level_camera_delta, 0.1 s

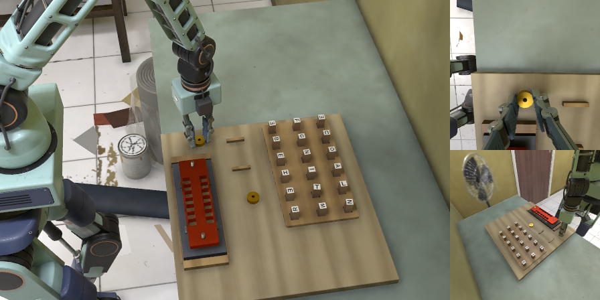R -66 1120 937, 0 100 0, 91 0 42, 25. Base. Camera 1162, 0 78 62, 100 0 0

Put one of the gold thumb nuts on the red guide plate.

R500496500500500500476 B500500500
